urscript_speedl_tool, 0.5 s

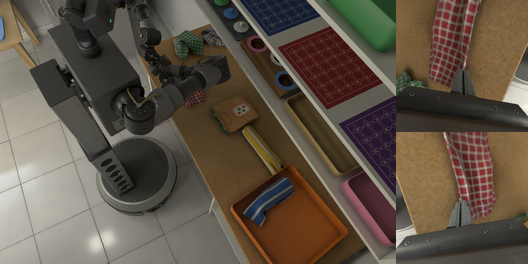R -41 1309 834, 27 88 39, 79 -44 44, 2. L -122 1308 980, 47 88 2, -79 43 -44, 2. Base. Camera 2175, 2 90 44, 100 -2 0

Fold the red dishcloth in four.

speedl(in_tool([0.002, -0.014, -0.005, 0.00, 0.00, 0.00]), a=5) # right
rq_move(255) # right
speedl(in_tool([0.001, 0.013, -0.004, 0.00, 0.00, 0.00]), a=5) # left
rq_move(255) # left
set_base([0.000, 0.000, 0.000])
